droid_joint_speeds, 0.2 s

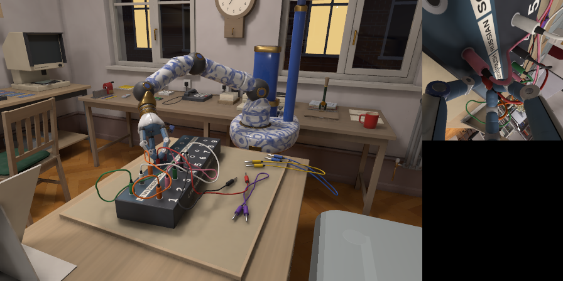R joints 58 63 55 66 -2 48 -73, 698 -192 109, 55 48 -68, 51 45 74, 14, tips 0 -27 146, 9 4 145, -8 3 145. Torso joints 507. Base. Camera 1405 236 478, -88 -31 -36, -33 94 1

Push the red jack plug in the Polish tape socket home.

[-0.01, 0.02, -0.01, 0.00, 0.00, -0.01, -0.01, 0.91, 0.000, 0.000, 0.000, 0.000, 0.000, 0.000, 0.000, 0.000, 0.000, 0.000, 0.000, 0.000, 0.00]
